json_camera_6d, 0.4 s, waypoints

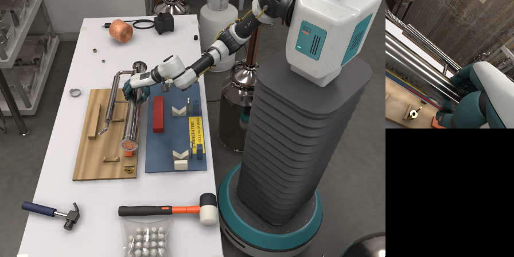R -231 -119 1413, -30 62 72, -95 -19 -23, 36, tips 17 23 124, 21 73 125, 4 74 126, -13 77 121, -28 87 110. Base. Camera 1870, 0 -66 -76
{"arm": {"position": [-0.231, -0.119, 1.413], "rotation": [0.004, 0.756, -0.654, -0.954, -0.193, -0.229], "gripper": 0.036, "thumb": [0.017, 0.023, 0.124], "index": [0.021, 0.073, 0.125], "middle": [0.004, 0.074, 0.126], "ring": [-0.013, 0.077, 0.121], "little": [-0.028, 0.087, 0.110]}, "base": [0.000, 0.000, 0.000]}

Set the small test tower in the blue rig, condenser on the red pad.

{"arm": {"position": [-0.068, -0.131, 1.437], "rotation": [0.007, 0.756, -0.654, -0.952, -0.195, -0.235], "gripper": 0.021, "thumb": [0.017, 0.049, 0.116], "index": [0.021, 0.058, 0.121], "middle": [0.004, 0.066, 0.123], "ring": [-0.012, 0.074, 0.121], "little": [-0.028, 0.087, 0.109]}, "base": [0.000, 0.000, 0.000]}
